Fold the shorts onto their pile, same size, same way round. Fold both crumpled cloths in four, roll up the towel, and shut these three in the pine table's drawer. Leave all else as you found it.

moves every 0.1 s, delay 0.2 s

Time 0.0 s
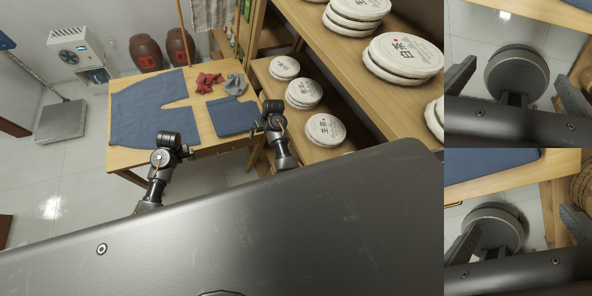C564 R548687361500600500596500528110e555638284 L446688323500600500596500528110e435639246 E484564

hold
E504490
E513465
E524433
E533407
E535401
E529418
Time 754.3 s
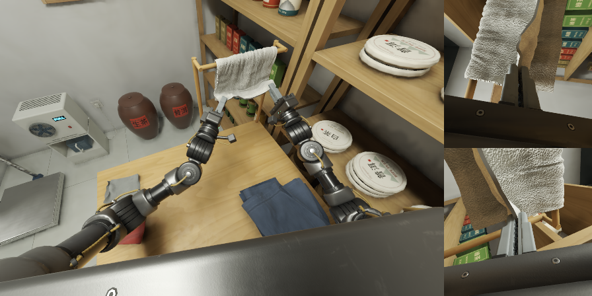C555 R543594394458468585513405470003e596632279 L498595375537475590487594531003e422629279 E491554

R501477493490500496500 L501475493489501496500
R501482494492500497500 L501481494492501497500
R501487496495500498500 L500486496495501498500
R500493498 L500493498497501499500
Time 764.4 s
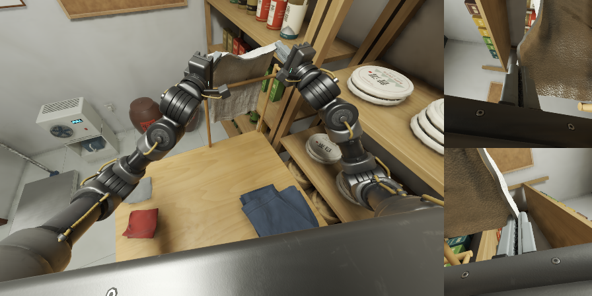C555 R538555394460483590506401484003e603613302 L492555377541488590493598516003e416610298 E491554

L499489499
hold
hold
hold
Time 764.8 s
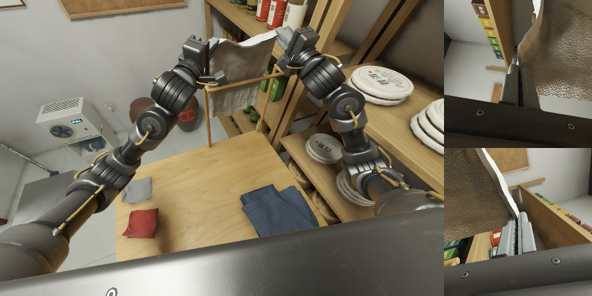C555 R537549395460482590506402483003e603609306 L491549377541487590493598517003e416607301 E491554

hold
hold
hold
hold
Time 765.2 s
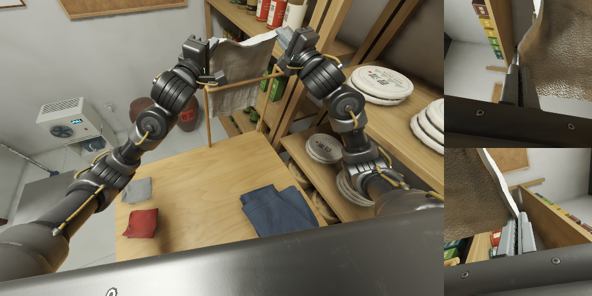C555 R537549395460482590506402483003e603609306 L491549377541487590493598517003e415607301 E491554

hold
hold
hold
hold
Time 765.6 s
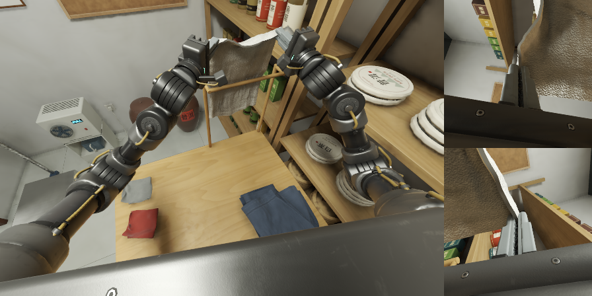C555 R537549395460482590506402483003e603609306 L491549377541487590493598517003e415607301 E491554

hold
hold
hold
hold
hold
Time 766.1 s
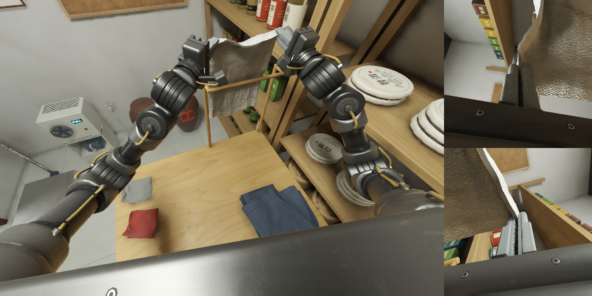C555 R537549395460482590506402483003e603609306 L491549377541487590493598517003e415607301 E491554

Re486510500
Re473518500
R499500500e464521501
Re463519501
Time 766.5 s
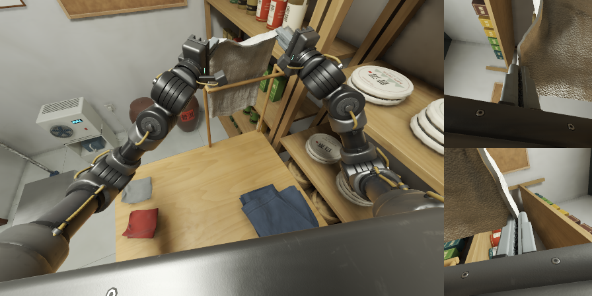C555 R537549395460482590506402483003e602610306 L491549377541487590493598517003e415607301 E491554

Re464516502
hold
hold
hold
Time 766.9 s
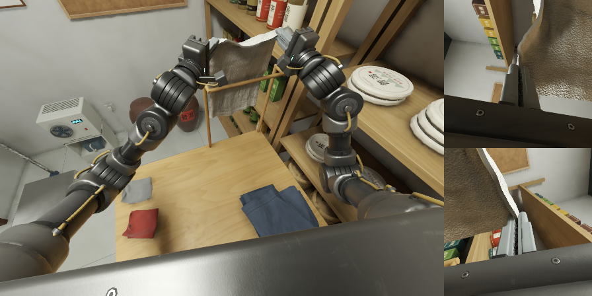C555 R537549395460482590506402483003e588618306 L491549377541487590493598517003e416607301 E491554

hold
hold
hold
hold
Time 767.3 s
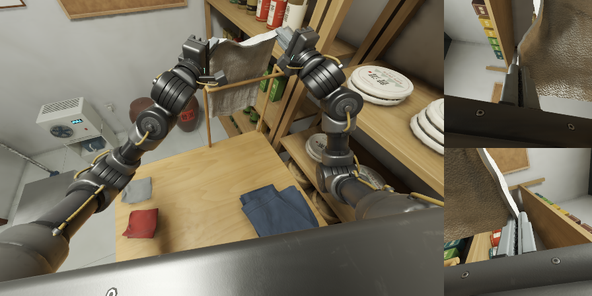C555 R537549395460482590506402483003e586618307 L491549377541487590493598517003e415607301 E491554

R499496500 L499496500
R499491500501500501500 L499491501
R499484501 L498484501501500500500
R497478502501500501500 L497478501
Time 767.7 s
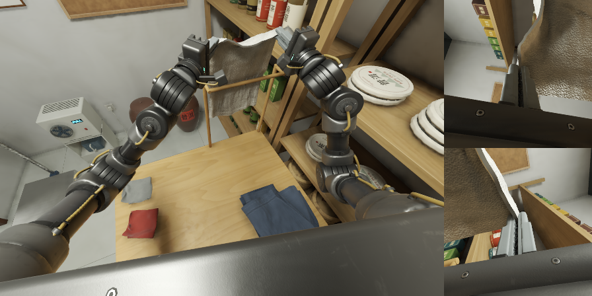C555 R537549395460482590506402483003e586618307 L491549377541487590493598517003e415607301 E491554

R496471502501500500500 L496472501502500501500
R494467501502500500500 L494466501
R494465500502500501500 L494465500502500501500
R493463499502500501500e493477522 L492463500
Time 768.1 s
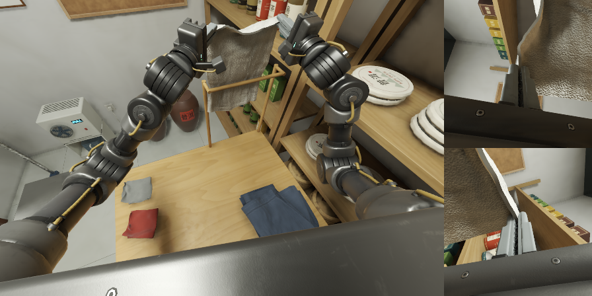C555 R536540395460480589507402481003e586613312 L490540377541486590493598519003e415602305 E491554

R493464498502500501500e492476522 L492464499502500501500
R492463498502500501500e493475521 L491464498502500501500
R492465497502500501500 L491465497502500501500
R491464496502500501500 L491464496502500500500
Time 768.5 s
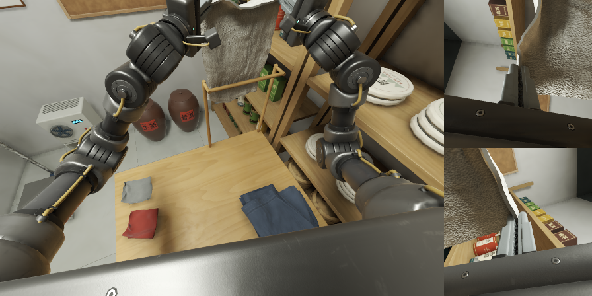C555 R533525395460477589509403478003e583602322 L487525377541484590491597521003e414590311 E491554

R490466494502500500500 L490466495
R489465494502500500500 L489466494501500500500
R488466493 L487466493501500501500
R487467493501500501500 L487467493502500501500
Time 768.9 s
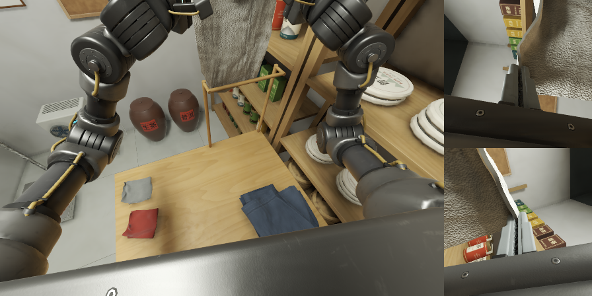C555 R530513394461475588509403476003e582594328 L483513376541482589491597523003e414583314 E491554

R487470492 L488470493
R488475493501500500500 L489475493
R492482494502500500500 L492481494
R495487496 L495487496
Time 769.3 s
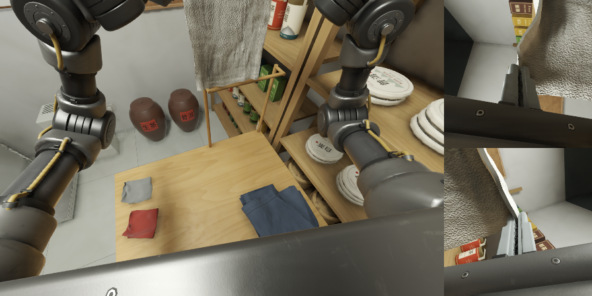C555 R525501391461473588510404475003e579582334 L479502373542481589491596525003e414572317 E491554

L498494498
hold
R500500500
L499499500501500500500
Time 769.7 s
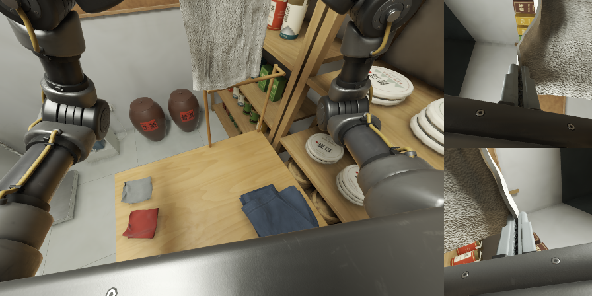C555 R524497390461472588510404474003e577577336 L477497372542481589490596525003e414566319 E491554

hold
hold
hold
hold
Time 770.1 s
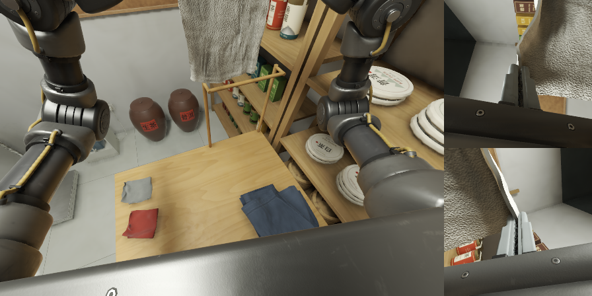C555 R524497390461472588510404474003e577577336 L477497372542481589491596526003e414566319 E491554

L501500500
R501499499
hold
hold
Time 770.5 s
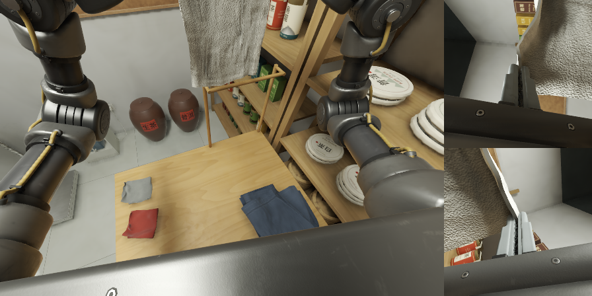C555 R524497390461472588510404474003e577577336 L477497372542480589490596526003e414566319 E491554

hold
hold
hold
hold
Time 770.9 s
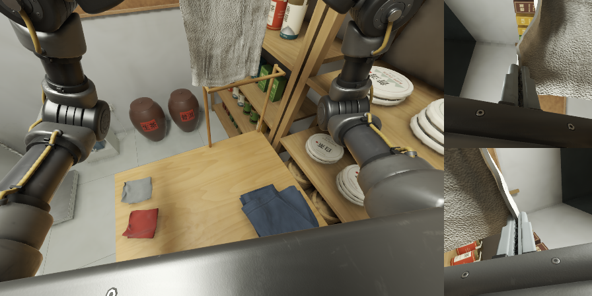C555 R524497390461472588510404474003e577577336 L477497372542480589490596526003e414566319 E491554

B506500500
B515500500
B520500500
B514500500
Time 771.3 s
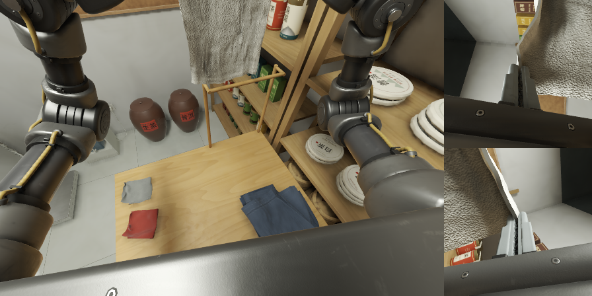C554 R524496390461472588510404474003e577577336 L477497372542480589490596526003e414567319 E491554

B506500507
B501500523
R500494488 L500495488 B499500543
L496496489 B499500556
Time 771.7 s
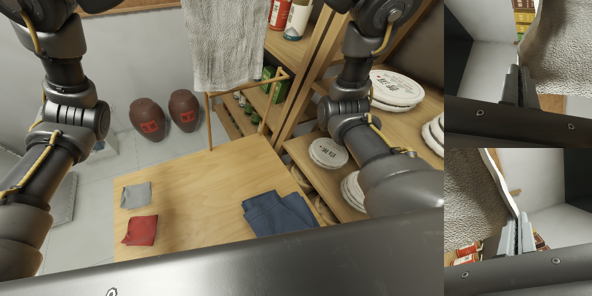C555 R524498390461473588510404475003e578576332 L477498372542481589490596525003e414566316 E491554

R492498497500500500500 L492499497500499500500 B499500559
R494502505 B500500553
B500500538
B500500518
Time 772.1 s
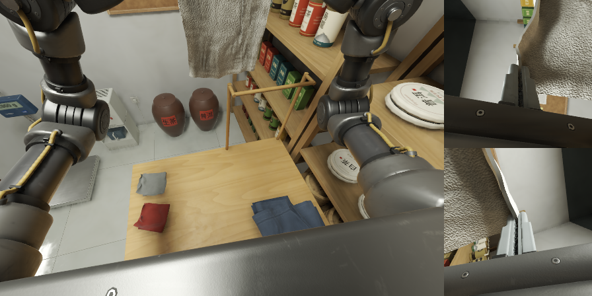C554 R523496390461472588510404474003e580577335 L476497372541480589490596526003e416566321 E491554

R508499496 L508498496 B493500504
R508498494 L507498495 B482500498
B468500498
B455500499
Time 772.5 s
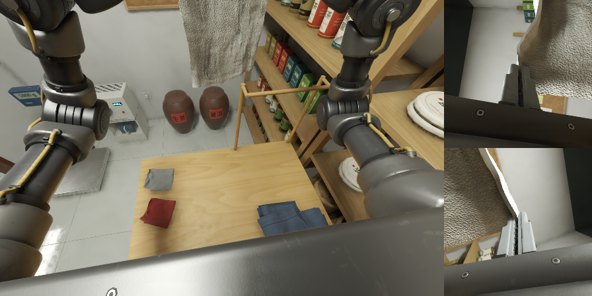C555 R523497390461472588510404474003e576577336 L477497372541481589490596525003e414566318 E491554

L498497492 B445500500
B438500500
B434500500
B433500499
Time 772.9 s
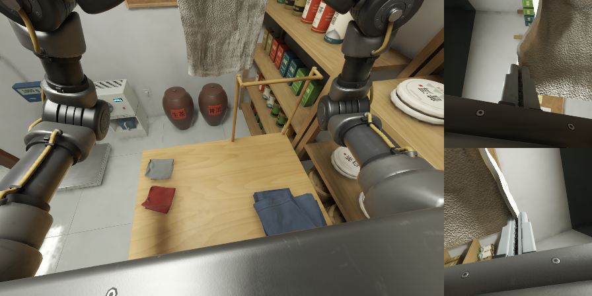C555 R524497390461472588510404474003e577576338 L477497372541481589490596525003e414566321 E491554

B434500499
B440500500
B449500500
B459500500
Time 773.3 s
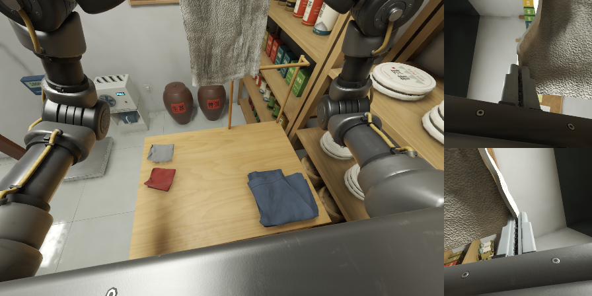C554 R524497390461472588510404474003e576576339 L477497372541481589490596525003e413566322 E491554

B472500500
B486500500
hold
hold
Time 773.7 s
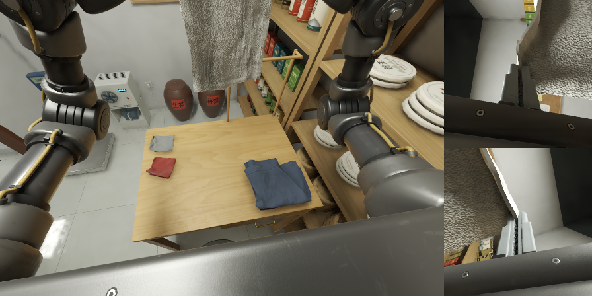C554 R524496390461472588510404474003e577577338 L477496372541480589490596526003e414566321 E491554

L499502505500501500500
hold
hold
hold
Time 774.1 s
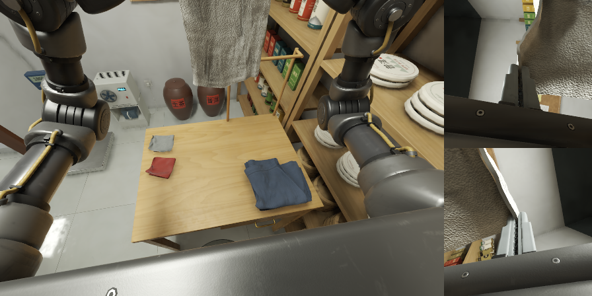C555 R524497390461472588510404474003e577576335 L477498372542481589490596525003e414566317 E491554

hold
hold
hold
hold
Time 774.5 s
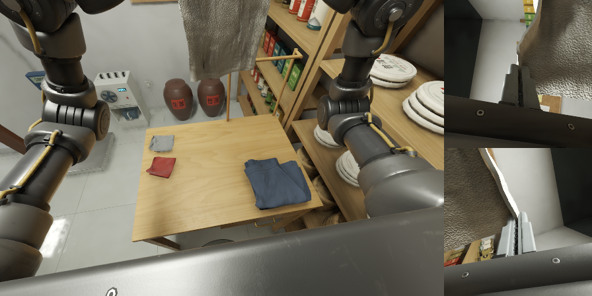C555 R524497390461472588510404474003e577576336 L477497372542481589490596526003e414566319 E491554

hold
hold
hold
hold
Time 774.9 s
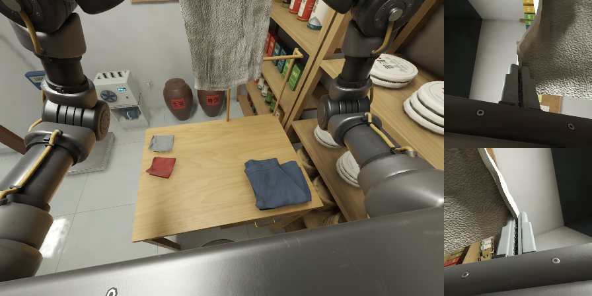C555 R524497390461472588510404474003e577577336 L477497372542481589490596526003e414566319 E491554

hold
hold
hold
hold
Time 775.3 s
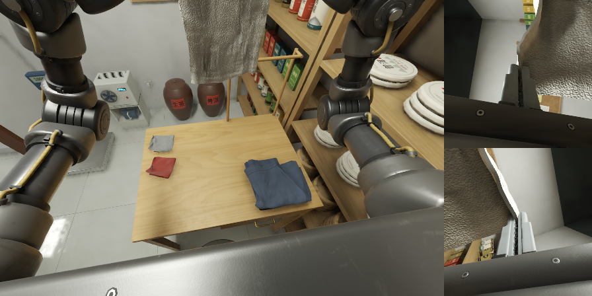C555 R524497390461472588510404474003e577576336 L477497372542481589490596526003e414566318 E491554

hold
hold
hold
hold
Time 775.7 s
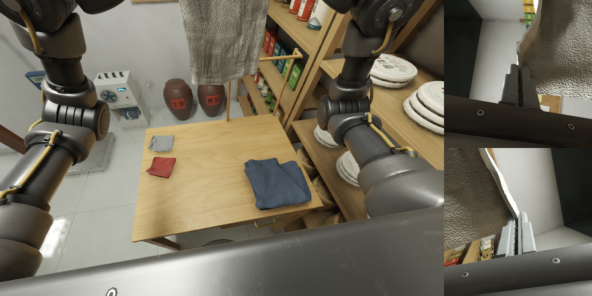C555 R524497390461472588510404474003e577576336 L477497372542480589490596526003e414566319 E491554

hold
hold
hold
hold
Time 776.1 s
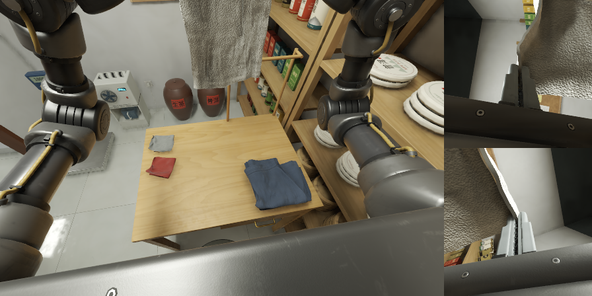C555 R524497390461472588510404474003e577576336 L477497372542481589490596526003e414566318 E491554

hold
hold
hold
hold
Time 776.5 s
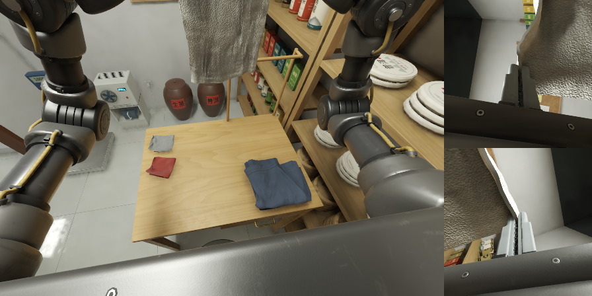C555 R524497390461472588510404474003e577576336 L477497372542481589490596526003e414566319 E491554

hold
hold
hold
hold
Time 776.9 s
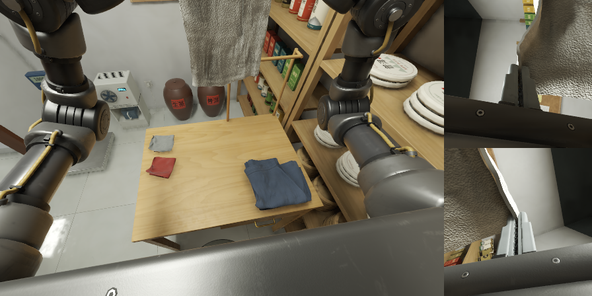C555 R524497390461472588510404474003e577576336 L477497372542481589490596526003e414566319 E491554

hold
hold
hold
hold
